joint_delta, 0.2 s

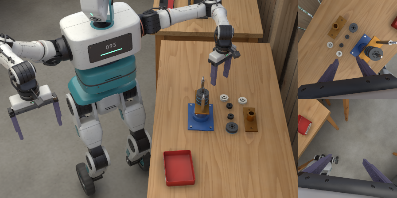R joints -31 138 40 66 127 -104 10, 472 -407 1193, 0 0 -100, 0 -100 0, 128. L joints 109 83 -95 110 -83 102 41, 373 429 994, 0 1 -100, 23 -97 0, 72. Torso joints 347. Camera 1532 -491 2301, -64 31 -70, 45 89 -2

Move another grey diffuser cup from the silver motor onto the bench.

R500500500499500500499500 L566431476491550524564500
